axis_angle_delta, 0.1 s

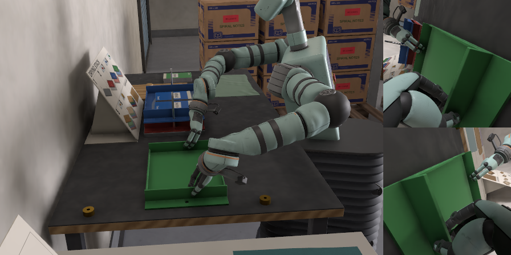R 425 312 846, 43 16 -89, -34 94 0, 0, tips 14 32 103, 19 45 103, 3 45 103. L 325 590 846, 43 16 -89, -34 94 0, 0, tips 13 -33 103, 17 -46 104, 4 -47 103. Base. Camera 44 1509 1444, 27 -88 -39, -96 -28 -3

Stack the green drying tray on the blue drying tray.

right position: -0.1 0.1 0.4; gripper: 0.0; thumb: 0.3 2.5 -1.3; index: -0.3 -1.5 -0.8; middle: 0.1 -0.5 -0.2
left position: 0.1 -0.1 0.5; rotation: 0.08 -0.72 -0.69 0.1; gripper: 0.0; thumb: 0.3 -2.5 -1.3; index: -0.1 1.6 -0.8; middle: 0.0 0.5 -0.2
base: 0.0 0.0 0.0
